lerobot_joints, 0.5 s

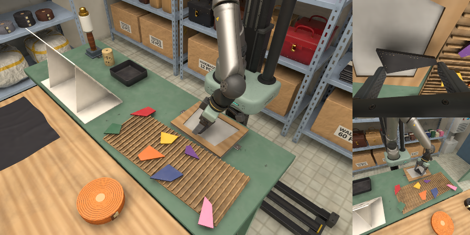R joints -2 24 37 117 -44 62 -43, 440 150 816, 14 -40 -91, 95 31 1, 86. Torso joints 359. Base. Camera 959 546 1481, -50 -51 -70, -70 71 -2
{"j1.pos": -1.9, "j2.pos": 24.0, "j3.pos": 37.0, "j4.pos": 116.6, "j5.pos": -44.1, "j6.pos": 61.7, "j7.pos": -42.5, "grip.pos": 78, "t1.pos": 359.0, "forward.pos": 0.0, "left.pos": 0.0, "turn_left.pos": 0.0}

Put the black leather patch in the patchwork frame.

{"j1.pos": 4.8, "j2.pos": 17.8, "j3.pos": 36.0, "j4.pos": 126.4, "j5.pos": -37.9, "j6.pos": 59.1, "j7.pos": -33.7, "grip.pos": 75, "t1.pos": 358.0, "forward.pos": 0.0, "left.pos": -0.2, "turn_left.pos": 0.0}
